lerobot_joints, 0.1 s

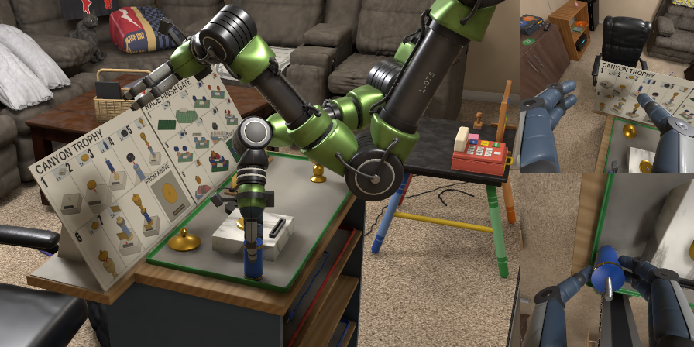R joints -43 32 53 39 -72 104, 470 233 875, -1 0 -100, 35 -94 0, 32, tips 0 -25 145, 12 23 146, -12 23 146. L joints 20 17 123 48 -90 82, 648 320 1229, 81 14 -57, 17 -98 0, 87, tips 0 53 146, 12 -51 147, -12 -52 147. Torso joints 726. Base. Camera -16 1388 1614, 34 -84 -41, -93 -37 -1
{"right_j1.pos": -43.0, "right_j2.pos": 31.6, "right_j3.pos": 53.1, "right_j4.pos": 38.8, "right_j5.pos": -71.8, "right_j6.pos": 104.5, "right_grip.pos": 25, "right_thumb_x.pos": 0.0, "right_thumb_y.pos": -25.4, "right_thumb_z.pos": 144.6, "right_index_x.pos": 11.5, "right_index_y.pos": 23.5, "right_index_z.pos": 146.2, "right_middle_x.pos": -11.5, "right_middle_y.pos": 23.3, "right_middle_z.pos": 146.5, "left_j1.pos": 20.0, "left_j2.pos": 17.2, "left_j3.pos": 122.7, "left_j4.pos": 47.9, "left_j5.pos": -90.5, "left_j6.pos": 82.2, "left_grip.pos": 69, "left_thumb_x.pos": 0.0, "left_thumb_y.pos": 52.7, "left_thumb_z.pos": 145.6, "left_index_x.pos": 11.5, "left_index_y.pos": -51.4, "left_index_z.pos": 146.7, "left_middle_x.pos": -11.5, "left_middle_y.pos": -51.7, "left_middle_z.pos": 146.9, "t1.pos": 725.8, "forward.pos": 0.0, "left.pos": 0.0, "turn_left.pos": 0.0}

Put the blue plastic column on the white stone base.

{"right_j1.pos": -42.9, "right_j2.pos": 31.1, "right_j3.pos": 55.7, "right_j4.pos": 38.5, "right_j5.pos": -73.5, "right_j6.pos": 105.6, "right_grip.pos": 13, "right_thumb_x.pos": 0.0, "right_thumb_y.pos": -12.5, "right_thumb_z.pos": 140.4, "right_index_x.pos": 11.5, "right_index_y.pos": 12.7, "right_index_z.pos": 143.5, "right_middle_x.pos": -11.5, "right_middle_y.pos": 12.5, "right_middle_z.pos": 143.7, "left_j1.pos": 19.9, "left_j2.pos": 17.2, "left_j3.pos": 122.8, "left_j4.pos": 47.9, "left_j5.pos": -90.5, "left_j6.pos": 82.2, "left_grip.pos": 69, "left_thumb_x.pos": 0.0, "left_thumb_y.pos": 53.0, "left_thumb_z.pos": 145.5, "left_index_x.pos": 11.5, "left_index_y.pos": -51.8, "left_index_z.pos": 146.7, "left_middle_x.pos": -11.5, "left_middle_y.pos": -52.1, "left_middle_z.pos": 146.9, "t1.pos": 725.8, "forward.pos": -0.1, "left.pos": 0.1, "turn_left.pos": 0.0}
